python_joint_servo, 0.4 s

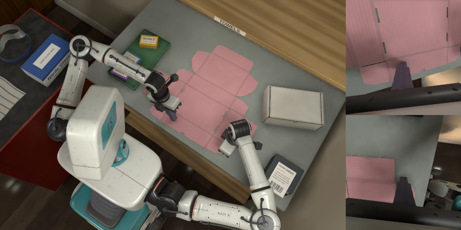R joints 139 69 -125 122 -71 93 -38, 355 -320 12, 0 -1 -100, -100 8 0, 0. L joints 113 19 -95 109 112 -67 87, 354 -56 15, 0 -31 -95, -1 -95 31, 0. Torso joints 199. Base. Camera -35 -298 1204, 31 20 -93, 53 -85 0
right.servo_j([2.432, 1.213, -2.174, 2.121, -1.231, 1.620, -0.659])
right.gripper.move(0.000)
left.servo_j([1.971, 0.332, -1.666, 1.903, 1.952, -1.170, 1.522])
left.gripper.move(0.000)
torso.move(0.199)
base.move(0.000, 0.000, 0.000)

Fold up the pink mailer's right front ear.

right.servo_j([2.356, 1.077, -2.186, 1.950, -1.095, 1.663, -0.726])
left.servo_j([1.955, 0.326, -1.684, 1.905, 1.937, -1.156, 1.527])
torso.move(0.198)
